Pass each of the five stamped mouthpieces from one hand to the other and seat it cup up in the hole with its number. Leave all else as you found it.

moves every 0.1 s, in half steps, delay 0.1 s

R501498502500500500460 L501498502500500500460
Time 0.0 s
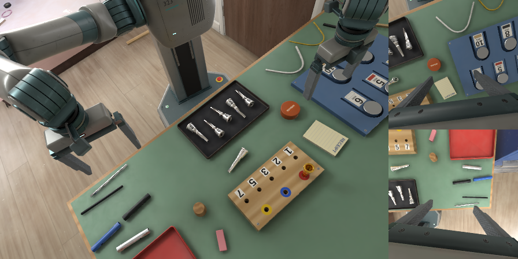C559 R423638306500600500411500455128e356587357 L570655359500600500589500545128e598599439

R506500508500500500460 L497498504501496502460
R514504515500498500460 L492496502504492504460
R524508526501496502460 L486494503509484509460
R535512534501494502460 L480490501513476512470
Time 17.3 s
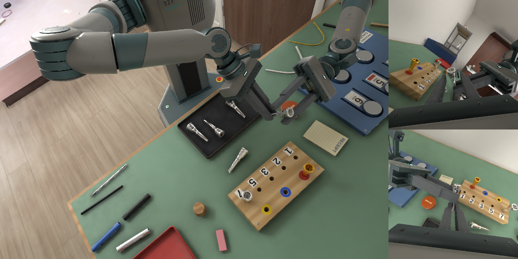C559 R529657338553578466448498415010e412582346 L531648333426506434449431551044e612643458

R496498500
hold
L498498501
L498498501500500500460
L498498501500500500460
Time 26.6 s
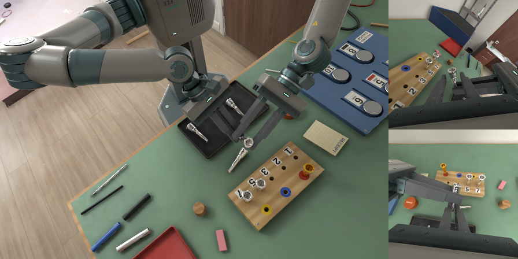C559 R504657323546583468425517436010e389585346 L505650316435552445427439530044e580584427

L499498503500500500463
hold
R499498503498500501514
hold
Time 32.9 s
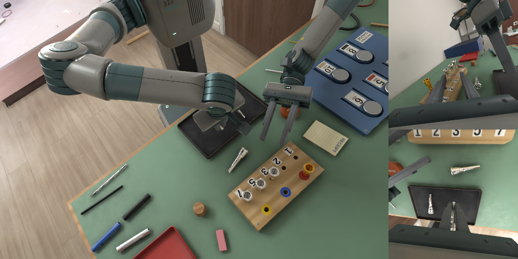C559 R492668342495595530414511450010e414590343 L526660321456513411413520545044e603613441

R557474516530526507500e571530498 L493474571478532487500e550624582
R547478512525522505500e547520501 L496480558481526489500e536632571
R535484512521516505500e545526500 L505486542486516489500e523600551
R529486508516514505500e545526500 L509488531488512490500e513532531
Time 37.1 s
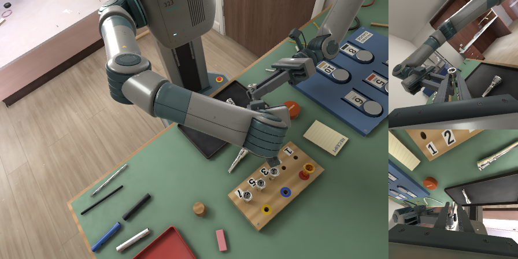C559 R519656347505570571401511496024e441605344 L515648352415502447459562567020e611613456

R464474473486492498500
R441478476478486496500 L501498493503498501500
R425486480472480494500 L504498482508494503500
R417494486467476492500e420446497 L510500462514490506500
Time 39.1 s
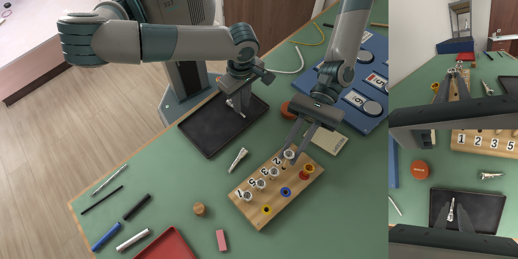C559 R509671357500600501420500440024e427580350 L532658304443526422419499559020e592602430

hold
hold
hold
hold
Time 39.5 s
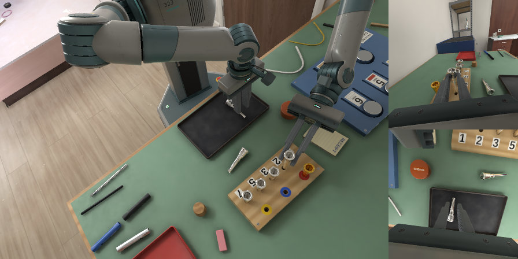C559 R509671358500600500420500440024e427580350 L533659304443526422419499559020e592602430

hold
R501498502
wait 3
R498506501 L497502504
R498516501498500501500e509504500 L497506504
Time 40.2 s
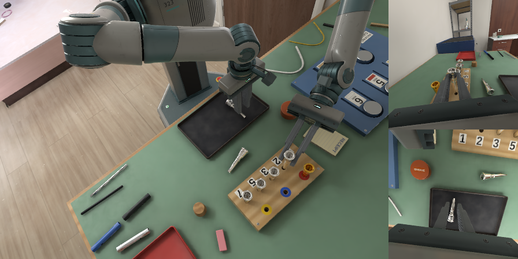C559 R510671358500600500420500440024e428580350 L533659304443526422419499559020e592602430

R497526499 L497512504
R498532501 L497516504
R498532501 L499520503
R498532501 L498522501
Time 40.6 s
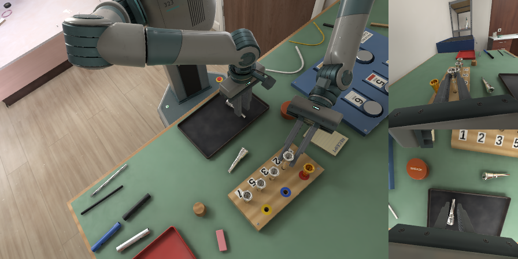C559 R509676357500600500420499440024e429581350 L533662304443526422419499559020e592604430

R498526501 L498524501
R496522502 L499524503
R496514502 L499520503
R496510502 L499514503
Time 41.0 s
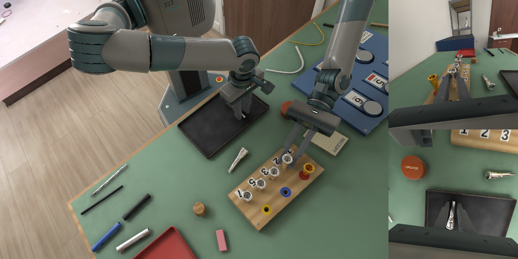C559 R509681357500600500420500440024e430583349 L533666304443526422419499559020e593608429

R498506501
hold
hold
hold
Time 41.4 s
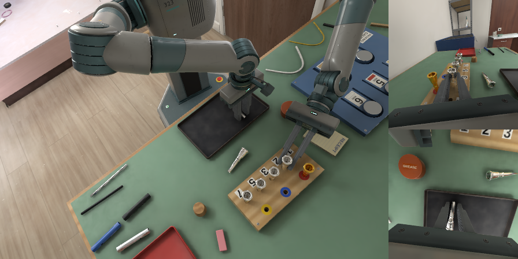C559 R509682357500600500420500440024e430584348 L533667304443526422419499559020e593610429

R498498501499500498476 L496500502500500500515
hold
hold
hold
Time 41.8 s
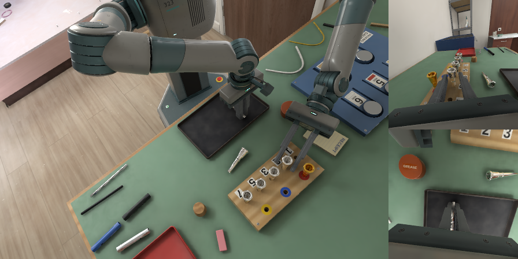C559 R509682357500600500420500440010e430584348 L532668304443526422419499559035e593610429

R498496501 L500496504
R499484503 L505494511
R498468501501502502500 L511490521
R492450493507506501500e486490503 L516484537497502499500
R484438481517510503500e473498496 L516478550494504496509
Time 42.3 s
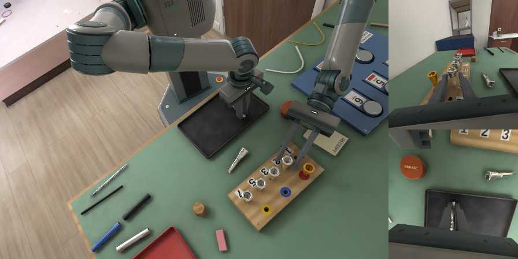C559 R509680357500600499420500440010e429583349 L533667305443526422419499559035e594609430

R477438467526516503500e463514485 L509472563485508492500
R472444458533522504500e462528479 L497464571477510489500
R470454454538524503500e468538476 L486462574470512488500
R475458454539524503500 L479462573467514488500
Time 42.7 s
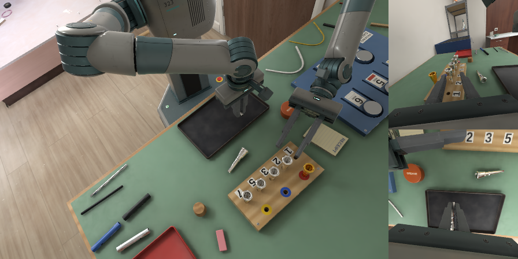C559 R506670352499599512415506448010e424584347 L536663315441523422421506561044e601610439

R484460459539524503500 L473462572466516486500
R495460464538526503500 L472462570466516486500
R510460470538526503500 L470462569466516486500
R521460476538524503500 L470464569467516488500
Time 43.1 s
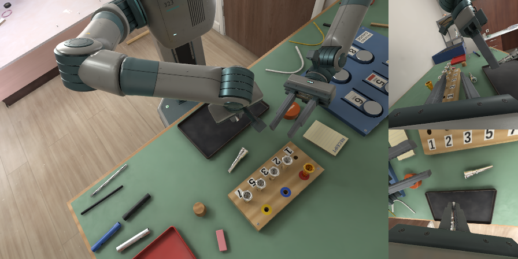C559 R503663345501594535408515463010e421591343 L532657327436513424428525565044e609617450

R533460481538524503500 L469464567467516488500
R538460486538524503500 L468464565467516488500
R539462489535522503500 L464462563466514486500
R534466492530520501500 L459464561466514486500
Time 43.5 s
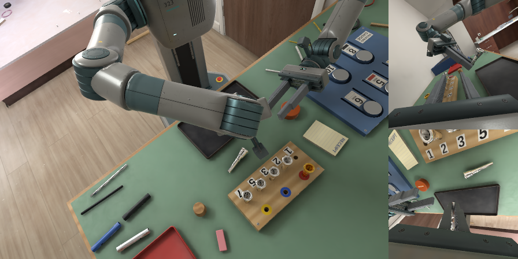C559 R509657341505583555404519481010e428598342 L527651338431504428436543564044e613622458

R526476494522516500500 L451466549469514487500
R519482497516510501500 L441468534471514488500
R508490498 L439476508480510492500
R503494501503502501500 L442484487489506496500
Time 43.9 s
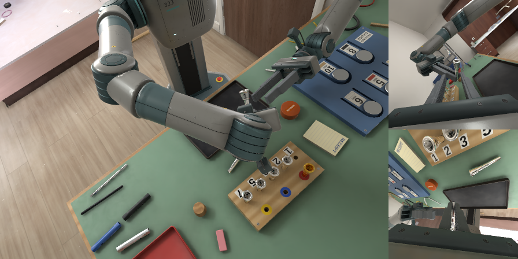C559 R514652339511574566402520494010e435603342 L519645347425497434446560559044e614625461

L455492478
L468494480
L481496489
hold
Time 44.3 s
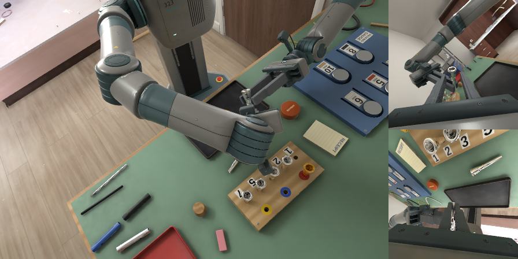C559 R515652339511573567402519495010e436604342 L511643344423495436448564557044e612628455

hold
R498498501
hold
hold
L496498502500500500460
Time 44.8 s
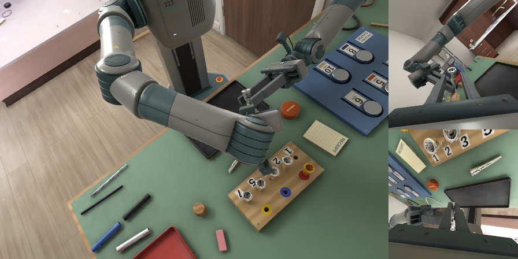C559 R515651339511573567402519495010e437604343 L511643343423495436448564557044e611629454

L496498502500500500460
L496498502500500500473
hold
R497498504500500500514
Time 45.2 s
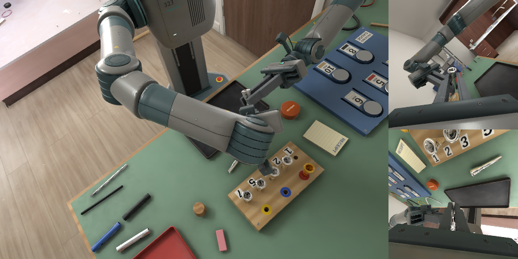C559 R515652339511573567402519495010e437604343 L511643343424495436448564557020e611629454

hold
hold
hold
R497496499
R496488491
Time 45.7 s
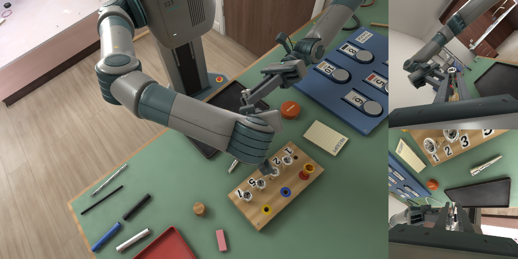C559 R515651339511573567402519495024e436604343 L510643343423495436448563557020e611629454

R489478483 L499496503
R470470477e504490504
R446466473 L500498500
R416468480 L504500494503498501500
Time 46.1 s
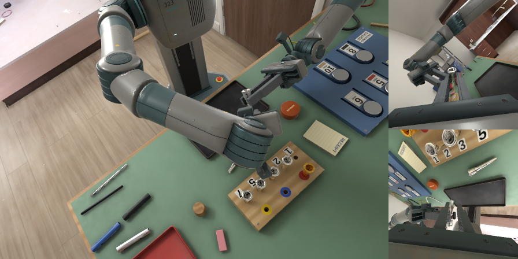C559 R512648336511573567402519495024e437603343 L511643343423495436448563557020e611629454

R399474490 L512504485509494504500
R412480517 L525508470520490508500
R442480540 L537510459526486512500
R476484550e453480501 L548512449532484515500
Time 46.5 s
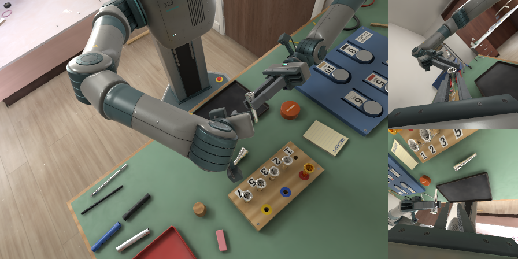C559 R498644335511574567402519495024e423599341 L514644340426497433444558560020e611628454

R495486543e479484504 L556516443538482517500
R503492528 L561518438540480518500
L560520436540478518500
L561520438539478516500
